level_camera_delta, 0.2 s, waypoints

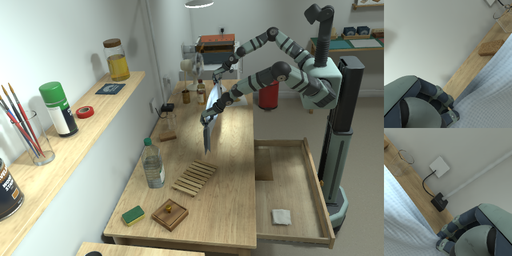R 92 838 1860, -13 99 3, -98 -13 18, 0, tips 12 39 102, 18 48 106, 2 47 105, -10 42 102. L -3 842 1323, -12 99 2, 98 13 -18, 0, tips 13 -40 101, 18 -51 105, 3 -48 105, -10 -44 102. Base. Camera 1858, -6 54 84, 99 10 0

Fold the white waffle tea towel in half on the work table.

R509505498500500502500t506528481i499477488m502489494r500500500 L509504498500500501501t505474482i498522489m501510495r500500500
